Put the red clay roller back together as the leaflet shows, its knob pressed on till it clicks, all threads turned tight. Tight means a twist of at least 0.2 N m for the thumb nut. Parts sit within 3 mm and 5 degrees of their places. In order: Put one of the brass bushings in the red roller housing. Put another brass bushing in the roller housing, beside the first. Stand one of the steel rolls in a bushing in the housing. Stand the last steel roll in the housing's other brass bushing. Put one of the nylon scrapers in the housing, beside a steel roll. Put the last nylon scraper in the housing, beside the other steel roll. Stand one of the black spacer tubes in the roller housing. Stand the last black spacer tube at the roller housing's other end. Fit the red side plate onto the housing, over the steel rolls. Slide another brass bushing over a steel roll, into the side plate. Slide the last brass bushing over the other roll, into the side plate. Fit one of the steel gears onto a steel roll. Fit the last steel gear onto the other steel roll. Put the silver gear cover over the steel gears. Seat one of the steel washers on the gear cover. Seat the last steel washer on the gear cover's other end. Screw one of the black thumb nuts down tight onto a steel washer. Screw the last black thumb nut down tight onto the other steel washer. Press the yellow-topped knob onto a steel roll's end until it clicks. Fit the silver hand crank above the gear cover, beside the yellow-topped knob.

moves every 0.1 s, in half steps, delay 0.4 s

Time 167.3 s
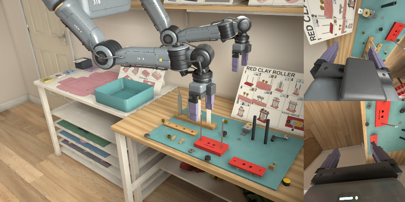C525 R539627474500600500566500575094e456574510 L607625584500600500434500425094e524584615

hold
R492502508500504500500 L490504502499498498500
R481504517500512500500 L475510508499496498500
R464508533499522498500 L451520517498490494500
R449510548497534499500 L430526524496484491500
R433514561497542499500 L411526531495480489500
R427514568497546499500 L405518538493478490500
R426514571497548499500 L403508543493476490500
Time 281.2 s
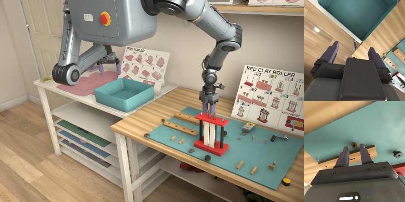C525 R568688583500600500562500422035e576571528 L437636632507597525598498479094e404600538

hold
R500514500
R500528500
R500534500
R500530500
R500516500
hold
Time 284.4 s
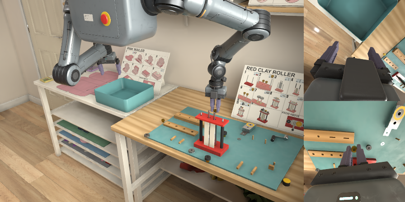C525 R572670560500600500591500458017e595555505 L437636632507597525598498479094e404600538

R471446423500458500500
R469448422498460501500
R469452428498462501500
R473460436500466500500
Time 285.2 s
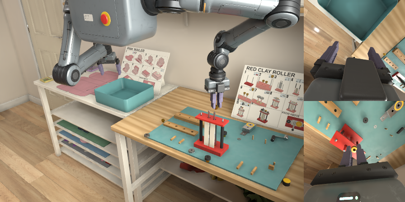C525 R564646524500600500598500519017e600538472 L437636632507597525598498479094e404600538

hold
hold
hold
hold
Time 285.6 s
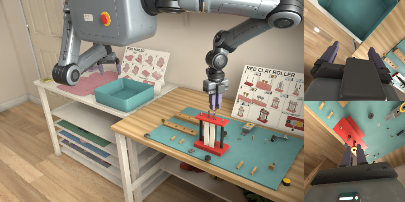C525 R561645519500600499595500532017e600538467 L437636632507597525598498479094e404600538

hold
R500502500
R500504500503500501500
R500506500
R500508500
R501508502
R500510500e502498510
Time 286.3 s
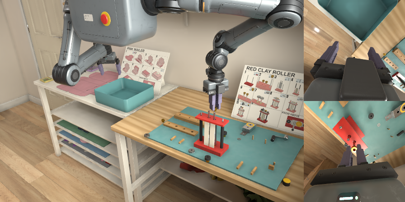C525 R561645519500600499595500532017e600538467 L437636632507597525598498479094e404600538

R500510500e501500508
R501510502e501504502
R500510500
R499510498
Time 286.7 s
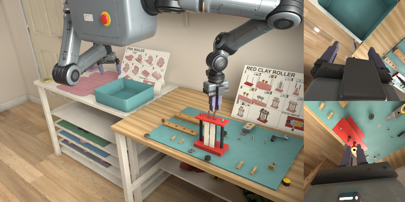C525 R561647519499600500595501532017e599538467 L437636632507597525598498479094e404600538

R500510500
R500510500
R500510500
R500510500
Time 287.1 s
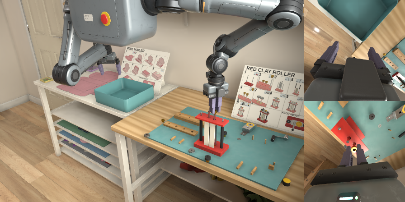C525 R561649519499600500595501532017e599539468 L437636632507597525598498479094e404600538

R500510500
R500510500
R500510500
R500510500
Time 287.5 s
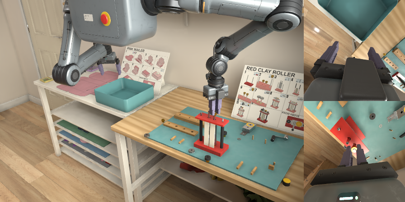C525 R561651519499600500595501532017e599540469 L437636632507597525598498479094e404600538

R500510500
R500510500
R500508500
R500508500
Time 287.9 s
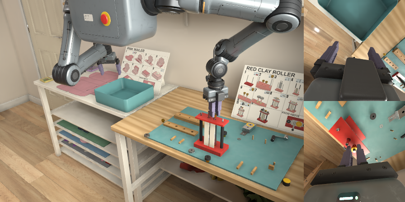C525 R561654519499600500595501532017e599541469 L437636632507597525598498479094e404600538

R500510500
R500510500
R500508500
hold
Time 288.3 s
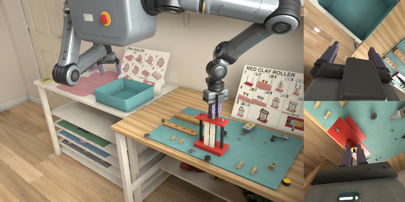C525 R561656519499600500595501532017e599542470 L437636632507597525598498479094e404600538

R500500500
hold
hold
hold
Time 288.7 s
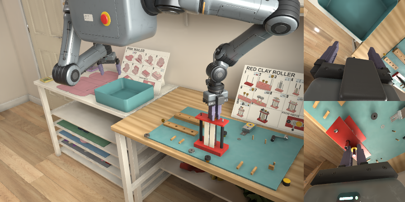C525 R561658519499600500595501532017e599543470 L437636632507597525598498479094e404600538

hold
hold
R500500500500500500510
R500500500500500500509
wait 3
R500490500
R500476500
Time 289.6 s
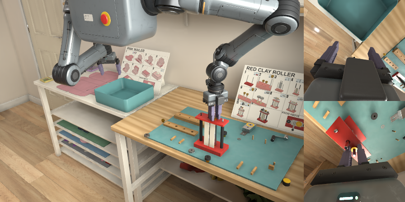C525 R561658519499600500595500532027e599543470 L437636632507597525598498479094e404600538

R500452500
R500430500500500500508
R488436518
R468464546
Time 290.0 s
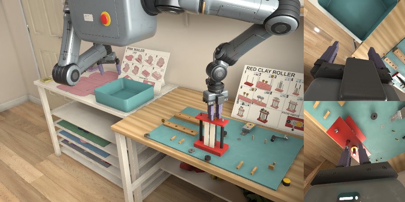C525 R561656519499600500595500532026e599543470 L437636632507597525598498479094e404600538

R447494570
R441518580e503530634
R439530581
R440534584
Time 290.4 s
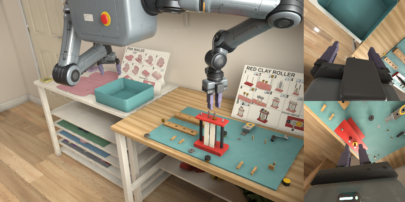C525 R559644521499600501595500532034e600538468 L437636632507597525598498479094e404600538

R439538581
R441540580
R442544577
R442548579
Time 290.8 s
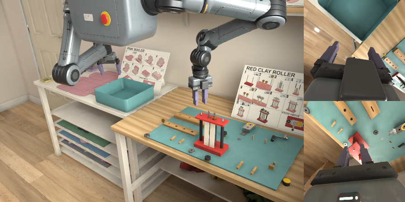C525 R547648539499600500595500532034e600544494 L437636632507597525598498479094e403599538

R443552576
R446556573
R447558570
R447560570
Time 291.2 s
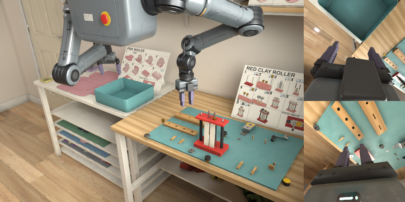C525 R534657556499600500595501532034e591554517 L437636632507597525598499479094e403599538

R447562570
R449562570
R450560567499500498500
R455556563
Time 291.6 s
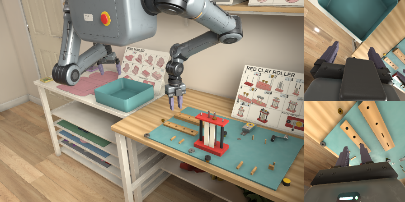C525 R522670573499600500595501532034e577564532 L437636632507597525598498479094e403599538

R466548547502500499500
R481538528
R495522513
R500508504
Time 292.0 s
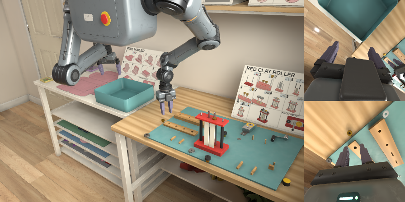C525 R510684588500600499595501532034e558572544 L437636632507597525598498479094e403599538

hold
hold
R500500500
hold
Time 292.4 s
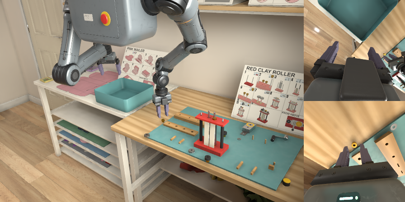C525 R506690593500600500595500532034e545576548 L437636632507597525598498479094e404599538

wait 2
R498514501
R499528503
R498532501
R500528500
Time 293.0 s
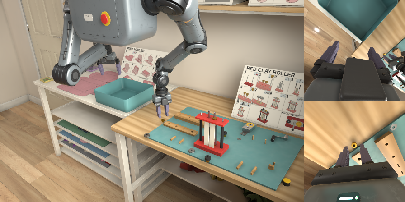C525 R506691593500600500595500532034e545576548 L437636632507597525598498479094e404600538

R500518500
hold
hold
R500500500500500500465
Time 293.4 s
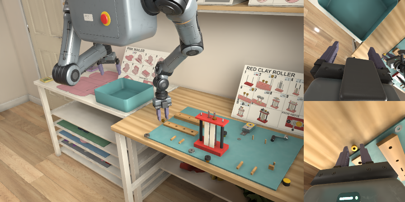C525 R506696593500600500595500532034e541578547 L437636632507597525598498479094e404600538

hold
hold
hold
hold
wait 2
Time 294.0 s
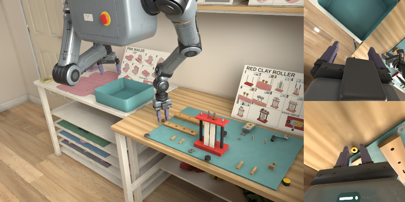C525 R506698593500600500595500532034e539579547 L437636632507597525598498479094e404600538

hold
R500486500
R503470497
R515454485500496500500
R525444467500494500500
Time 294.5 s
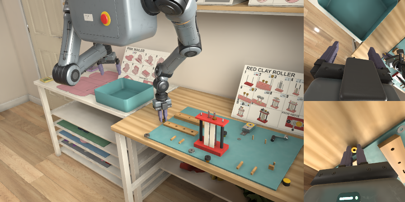C525 R506698593500600500595500532017e539579547 L437636632507597525598498479094e404600538

R537438449500492500500
R545436437498492501500
R547436432498492501500e590456466
R547436432498490501500
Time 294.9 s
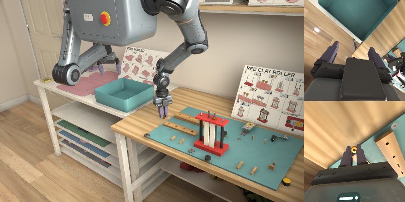C525 R508690591500600500594500534017e546576547 L437636632507597525598498479094e404600538

R548436429498490501500
R552438428498492501500
R552442428498492501500
R551446426499490498500
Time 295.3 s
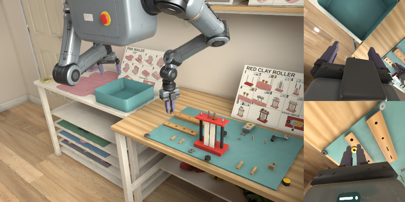C525 R517676578500600501592500540017e566568540 L437636632507597525598498479094e404600538

R553448425499490498500
R554452423498490501500
R558456421498488501500
R557460419498488501500
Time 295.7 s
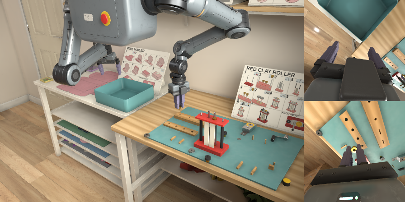C525 R529662562500600500589500546017e583558529 L437636632507597525598498479094e404599538

R557464419500488500500
R558468421500488500500
R555470424500490500500
R547474432498492501500e510460400
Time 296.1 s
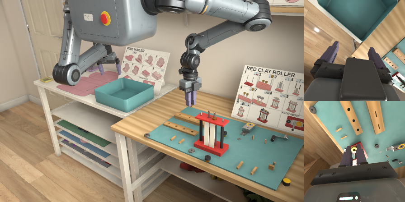C525 R541652545500600500585500553017e595549512 L437636632507597525598498479094e404599538

R531492454497494499500
R517512478499496498500
R506514493
hold
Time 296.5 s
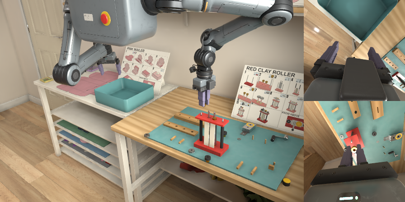C525 R553644528500600500580500560017e601540487 L437636632507597525598498479094e404599538

hold
hold
hold
hold
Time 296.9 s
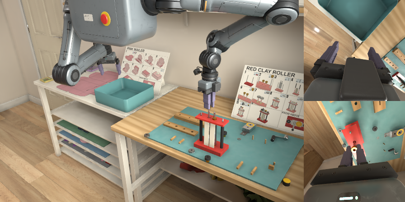C525 R556645523500600500578500562017e601537478 L437636632507597525598498479094e404600538

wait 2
R500502500500498500500
R500506500
R500510500
R500510500
R500510500
R500512500
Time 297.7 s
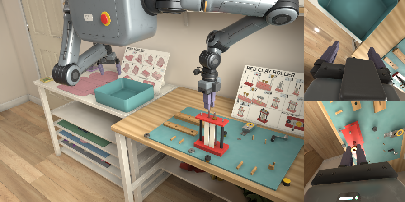C525 R556646523500600500578500563017e601537479 L437636632507597525598498479094e404600538

R500512500
R500510500
R500510500
R500510500
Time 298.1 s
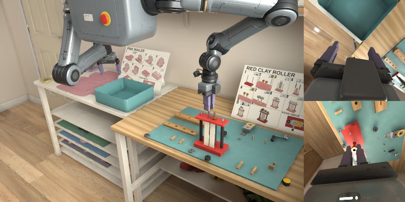C525 R556648523500600500578500563017e601539479 L437636632507597525598498479094e404600538

R500510500
R500512500
R500512500
R500510500
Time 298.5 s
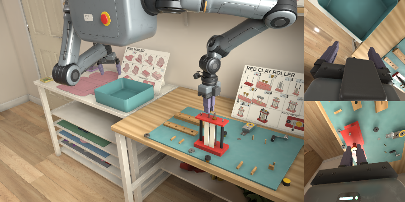C525 R556651523500600500578500563017e601540479 L437636632507597525598498479094e404600538

R500510500
R500510500
R501510502
R500512500e498512494
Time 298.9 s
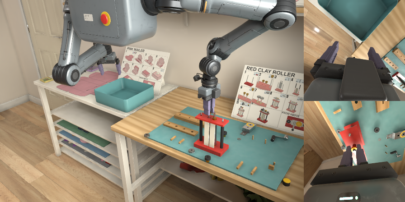C525 R556653523500600500578500563017e601541480 L437636632507597525598498479094e404600538

R500512500e496516486
R500510500e496514491
R500510500
R500508500
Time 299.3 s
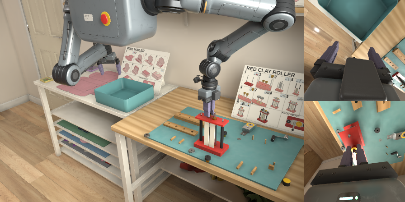C525 R556655524500600500578500563017e601543481 L437636632507597525598498479094e404600538

R500504500
hold
hold
R500500500500500500510
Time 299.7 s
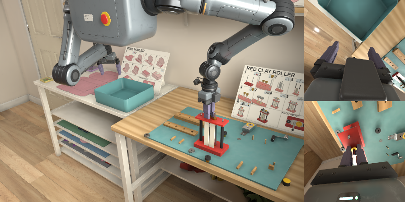C525 R556658523500600500578500563017e600546479 L437636632507597525598498479094e404600538

R500500500500500500509
hold
hold
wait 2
R500492500
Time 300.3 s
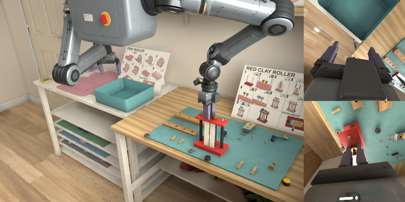C525 R556658523500600500578500563019e600546479 L437636632507597525598498479094e403600538

R500478500
R500454500
R500430500
R482432493500494500517
R448460481500484500500
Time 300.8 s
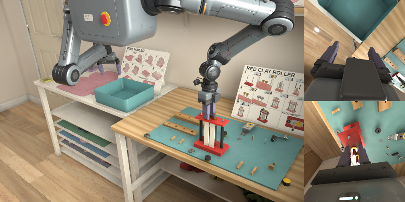C525 R556657523500600500578500563026e600545479 L437636632507597525598498479094e403600538

R430506473498482501500
R430554473498486501500e493550540
R442584477500490500500e486562532
R451596482500492500500
